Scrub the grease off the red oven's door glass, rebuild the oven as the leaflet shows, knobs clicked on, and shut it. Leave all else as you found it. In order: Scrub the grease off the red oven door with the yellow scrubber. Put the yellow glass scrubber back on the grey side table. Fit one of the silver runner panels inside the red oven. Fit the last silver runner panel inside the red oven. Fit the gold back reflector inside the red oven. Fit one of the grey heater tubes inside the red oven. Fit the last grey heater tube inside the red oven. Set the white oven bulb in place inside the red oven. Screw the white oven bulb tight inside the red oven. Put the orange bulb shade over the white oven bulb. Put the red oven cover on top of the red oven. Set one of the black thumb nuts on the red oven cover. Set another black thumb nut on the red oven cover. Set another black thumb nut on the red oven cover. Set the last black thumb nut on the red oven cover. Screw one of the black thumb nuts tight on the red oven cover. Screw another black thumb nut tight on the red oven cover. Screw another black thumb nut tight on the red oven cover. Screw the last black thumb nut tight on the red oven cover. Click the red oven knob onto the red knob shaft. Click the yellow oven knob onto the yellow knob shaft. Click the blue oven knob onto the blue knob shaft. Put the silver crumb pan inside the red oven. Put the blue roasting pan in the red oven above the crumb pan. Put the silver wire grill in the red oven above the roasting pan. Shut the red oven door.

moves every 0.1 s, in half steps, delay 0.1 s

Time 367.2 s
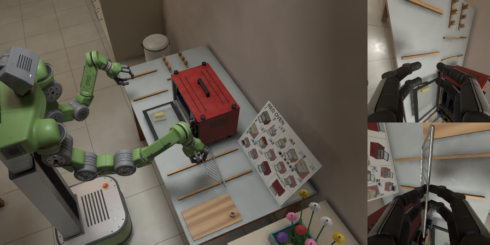C551 R509819456534593513414537466000t519495646i518506645m482505646r482494646e423804439 L409816593557579522573438529030t518523646i518477646m482477646r482523646e341826542

R497458505503500495500
R487458509501500496500i500491497
R461454520503500493500t500507497
R435446533504500489500r500507497
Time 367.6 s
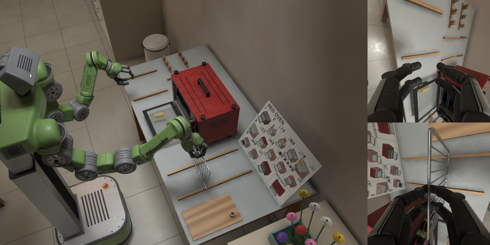C551 R508810457537592515415540466000t519496646i518505645m482502645r482498645e424799440 L409816593557579522573438529030t518523646i518477646m482477646r482523646e341826542

R416438549504500487500t500507497i500491496
R409432565504500489500 L497498496
R418440581505500493500m500492496r500508496e437468531 L509500482503500493500e502502500
R433452593503498495500e448462537 L526502464504500489500e500526482
